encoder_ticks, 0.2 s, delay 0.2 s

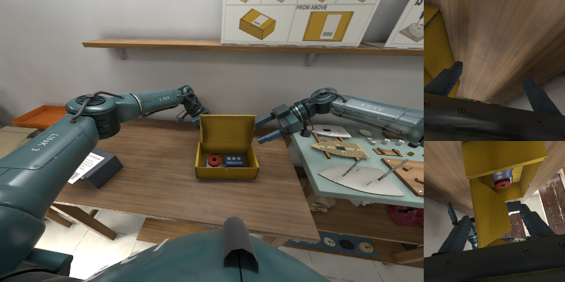R joints 92 41 -100 76 -33 63 -80, 532 -101 150, -10 80 -59, -99 -12 0, 80. L joints 88 19 -103 48 -55 63 -64, 630 84 54, 6 -50 -86, 99 12 0, 100. Torso joints 284. Base. Head 8 42. Camera 112 12 468, 74 10 -67, 14 -99 0
3094,2519,910,2913,1675,2767,1137,80,3045,2264,878,2593,1423,2760,1320,100,284,0,0,2048,2138,2527

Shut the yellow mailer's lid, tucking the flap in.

3171,2538,888,2884,1663,2853,1164,72,3044,2265,878,2594,1423,2759,1320,100,284,0,0,2048,2137,2526
